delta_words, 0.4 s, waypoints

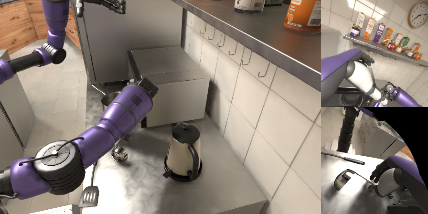R -200 788 827, 3 100 -2, -92 3 38, 21, tips 26 58 217, 42 105 220, 11 106 219, -17 70 115, -37 69 104. L -275 212 1076, 41 49 -77, -91 14 -40, 168, tips 26 18 216, 37 -182 218, 7 -183 219, -22 -184 213, -49 -181 180. Camera 829, 0 59 81, 100 0 0

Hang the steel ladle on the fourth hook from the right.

R down 2 tipaway 0 close 1t500500500i500500500m500500500r500500500l500500500 L right 0 tipaway 0
